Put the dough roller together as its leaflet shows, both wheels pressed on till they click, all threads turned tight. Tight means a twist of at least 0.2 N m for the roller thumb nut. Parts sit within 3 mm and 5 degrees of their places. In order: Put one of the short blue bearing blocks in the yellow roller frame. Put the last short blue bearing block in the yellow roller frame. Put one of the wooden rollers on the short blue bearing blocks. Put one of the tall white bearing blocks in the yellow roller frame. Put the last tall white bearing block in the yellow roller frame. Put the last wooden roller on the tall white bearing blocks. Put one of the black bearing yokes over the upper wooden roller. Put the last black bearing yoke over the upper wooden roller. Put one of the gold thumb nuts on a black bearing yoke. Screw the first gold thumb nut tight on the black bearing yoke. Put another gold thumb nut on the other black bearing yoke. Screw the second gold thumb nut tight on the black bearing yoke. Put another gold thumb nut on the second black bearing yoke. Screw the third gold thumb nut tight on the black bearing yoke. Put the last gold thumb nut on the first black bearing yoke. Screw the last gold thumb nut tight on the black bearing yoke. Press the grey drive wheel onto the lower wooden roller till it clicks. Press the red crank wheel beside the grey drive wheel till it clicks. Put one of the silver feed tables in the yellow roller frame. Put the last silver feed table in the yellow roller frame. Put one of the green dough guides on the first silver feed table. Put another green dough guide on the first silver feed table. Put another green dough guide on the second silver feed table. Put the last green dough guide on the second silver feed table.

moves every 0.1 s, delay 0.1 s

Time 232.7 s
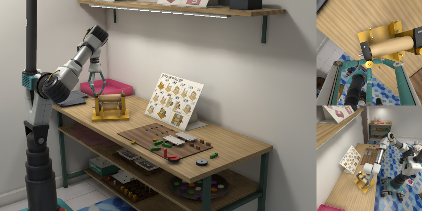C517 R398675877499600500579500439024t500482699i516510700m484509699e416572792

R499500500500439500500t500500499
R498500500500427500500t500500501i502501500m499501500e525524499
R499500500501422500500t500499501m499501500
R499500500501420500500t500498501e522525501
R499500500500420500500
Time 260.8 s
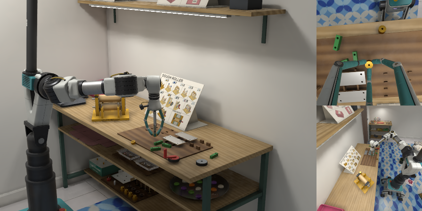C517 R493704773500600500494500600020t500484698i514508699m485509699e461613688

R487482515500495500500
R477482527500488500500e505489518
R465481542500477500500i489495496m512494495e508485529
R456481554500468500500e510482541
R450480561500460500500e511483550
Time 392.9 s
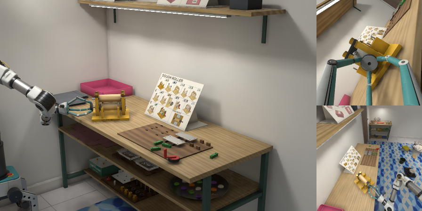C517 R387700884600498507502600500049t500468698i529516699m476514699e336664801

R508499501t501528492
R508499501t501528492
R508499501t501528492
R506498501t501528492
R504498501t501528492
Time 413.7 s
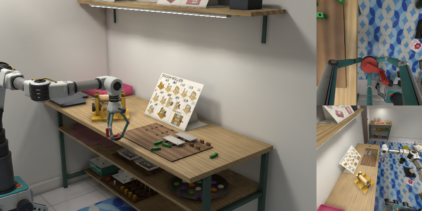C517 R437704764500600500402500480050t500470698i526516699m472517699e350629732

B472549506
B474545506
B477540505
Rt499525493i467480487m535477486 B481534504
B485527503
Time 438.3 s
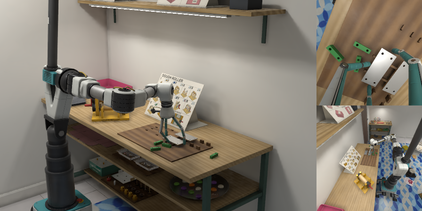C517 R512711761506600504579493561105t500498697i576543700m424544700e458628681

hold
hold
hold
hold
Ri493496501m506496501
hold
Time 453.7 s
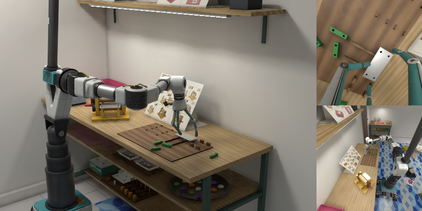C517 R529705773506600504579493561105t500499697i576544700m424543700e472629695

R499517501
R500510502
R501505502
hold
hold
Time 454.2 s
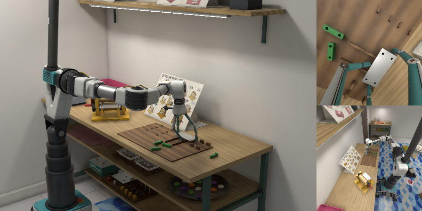C517 R529711774506600504579493561105t500499697i576544700m424543700e472630696

hold
hold
Ri494497500m507496501
hold
Ri494497500m507496501
Ri493496500m507497500
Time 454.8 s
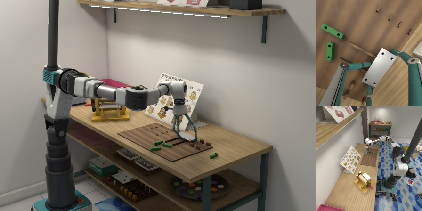C517 R530711774506600504579493561098t500499697i572541700m429541700e472630696

Ri491495501m508497501
Ri492497501
hold
Ri492499501
Rt500500501
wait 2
Rt500501499
Rt500501498
Rt500502497
R498498500
R498493500t500502499
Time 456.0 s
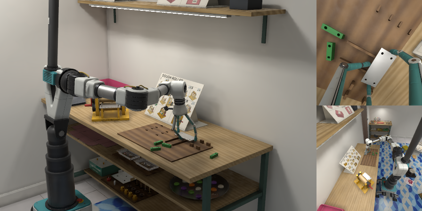C517 R530711774506600504579493561096t500498697i570539699m429539700e472630696

R498487500t500502501
R499480501e501493501
R499477501
R499480501
R499487500
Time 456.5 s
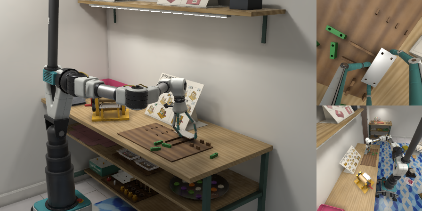C517 R530707774506600504579493561096t500499698i570540699m429539700e472629696

hold
hold
hold
hold
R498492500
R498486500
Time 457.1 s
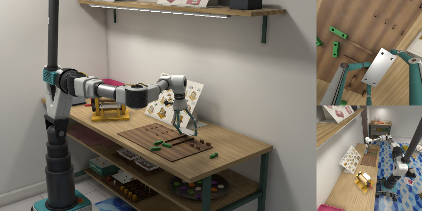C517 R530704774505600504579493561096t500499698i570540699m429539700e472628696

R498480501500498500500
R497476502500496500500
R492468509500490500500
R483461519500483500500
R470461535500475500500
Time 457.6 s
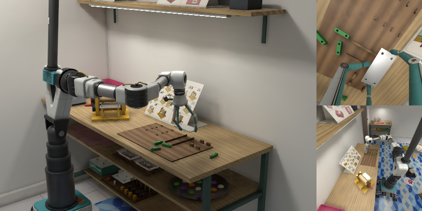C517 R529697775505600505576493564096t500499698i570540699m429539700e472627696

R458467549499468500500
R450474560499462500500e518492528
R446479565499457500500e520490534
R445482566500453500500
R445483565500450500500
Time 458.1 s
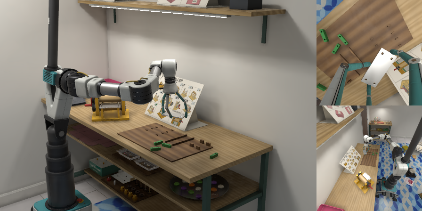C517 R514685793503600506543494590096t500499698i570540699m429539700e478624705

R446484564500449500500
R448485562500449500500e519491550
R450486560500449500500e517490552
R451486558500449500500e515491555
R451486557500449501500e513493557
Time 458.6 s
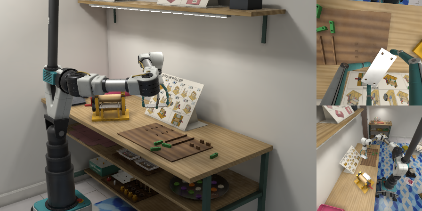C517 R494679818499600506476494597096t500499698i570540699m429539700e486620724

R453486556500449500500e510493558
R453486555500449500500e507493559
R454486555500448500500e504494562
R454487555501448500500e500494564
R454487555501448500500e496494566
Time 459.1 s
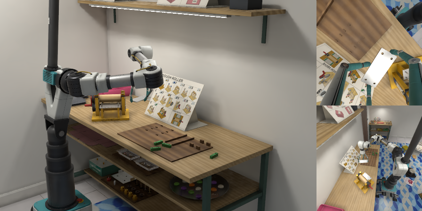C517 R475673840496600503419495558096t500499698i570540699m429539700e490616748

R454487555501449500500e493495565
R453487555501449500500e489496567
R453487555500449500500e484494569
R452487556500449500500
R450486557501448500500e474489569
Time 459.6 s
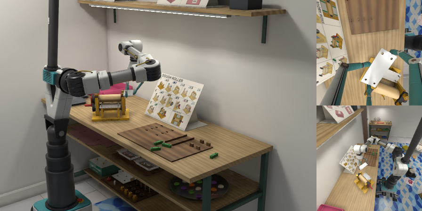C517 R458669862494600500401494492096t500499698i570540699m429539700e487614776

R449486559501448500500e468482567
R449485561501448500500e462481567
R447485562501449500500e456487569
R445486564501450500500e449481566
R444488565502451500500e443481564
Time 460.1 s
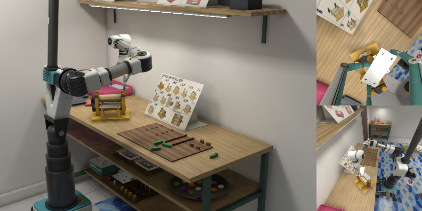C517 R439663885495600496430494429096t500499698i570540699m429539700e474608803

R446495562502455500500e441488560
R451508555502460500500
R464529541501465499500
R477547526501469499500
R488555513501474500500e493532514
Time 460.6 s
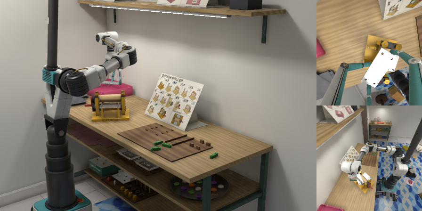C517 R420664908498600495482495402096t500499698i570540699m429539700e453605826

R494554505501480500500e501530506
R497546501501487500500e503525503
R498536500e503520501
R499523499
R499512499
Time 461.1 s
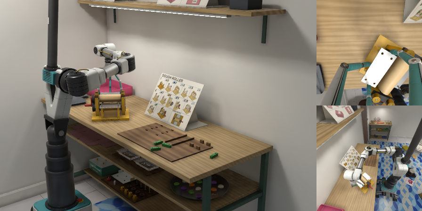C517 R417683912499600495508495400096t500499698i570540699m429539700e451616830

R499505499
hold
hold
R499500499
hold
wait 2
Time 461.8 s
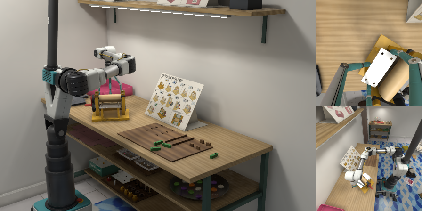C517 R417687912499600495509496400096t500499698i570540699m429539700e452618829

hold
hold
R499500499
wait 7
R499500500501500500500
hold
R499501500
R499502500
hold
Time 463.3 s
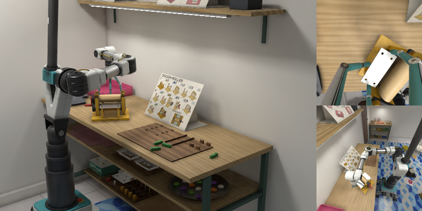C517 R417687912499600496509496400096t500499698i570540699m429539700e453618829

R499503499
R499503499
hold
hold
hold
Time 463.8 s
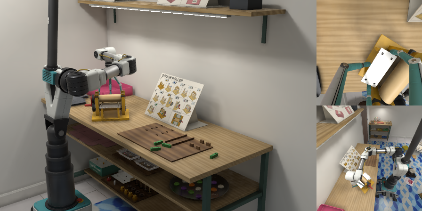C517 R417688912499600496509497400096t500499698i570540699m429539700e453619829

hold
R499506500
R499512500
R499515500
R499514499
R499509499
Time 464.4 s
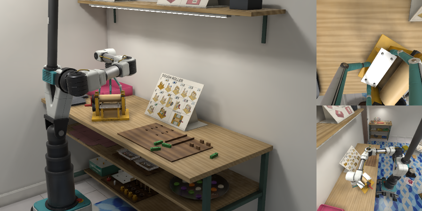C517 R417691912499600496509496400096t500499698i570540699m429540700e453621829

R499505499
hold
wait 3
Rt500499500i504502500m496502500
hold
Rt500498500
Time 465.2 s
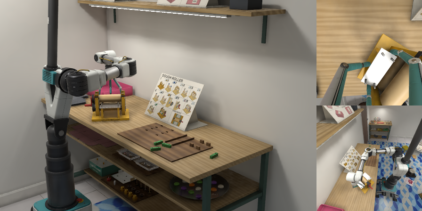C517 R417694912500600496509496400099t500498698i572541699m427540700e453622829

Rt500499500i502501500m497502500
R498500500t500501500m499501500
Rt500501500i501501500
Rm501501500
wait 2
R499500501i500501500
R499499502
R499495502
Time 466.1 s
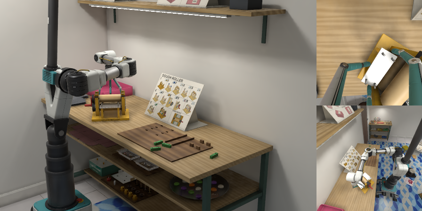C517 R417694912499600496509496400104t500498698i575543699m425543700e453622829

R499490501
R499487500
R499486499
R499489499
hold
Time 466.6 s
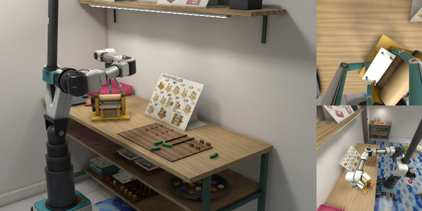C517 R417690912499600496509496400104t500498698i575544699m425543700e452621829

hold
hold
R499499500
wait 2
R499493500t500477502i495497500m504497500
R499484500i490494500m509495500
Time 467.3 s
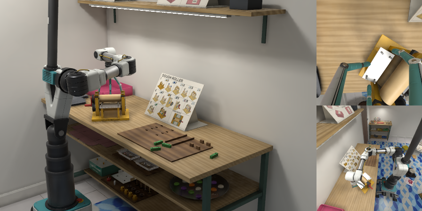C517 R417689912499600496509496400105t500498698i575544699m425543700e452620829

R499468500500504500500i489493500m510494500e496481501
R499452499500508500500i489494500m510495500e495473500
R500436498500514499500i489494500m510494500e493464498
R501428495500518500500i489494500m510494500e493460496
R506432486500520500500i489493500m510494500
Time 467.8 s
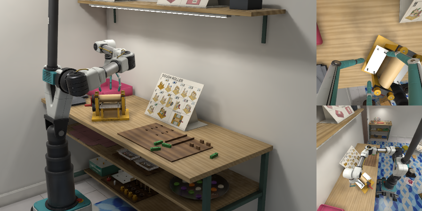C517 R417673912499600497499497400094t500475700i557534699m441534700e451612829

R512444475500521500500i489493500m510494500
R522466459500522500500i489493500m510494500
R530486445500525500500i489494500m510494500e546490453
R535503435500528500500i489494500m510494500e554498442
R538514430500531500500i490494500m510494500e554503436
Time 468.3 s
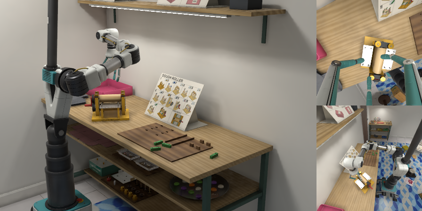C517 R424657899498600498469498405068t500475700i540523699m456525700e459601820

R538520428499533500500i490494500m510494500e551508432
R538523428499535500500i490494500m511494500e545508430
R538523428499536500500i490494500m511494500e540508426
R537523428499537500500i496498500m511494500e535509423
R537523428499537500500i496498500m505497500e529510422
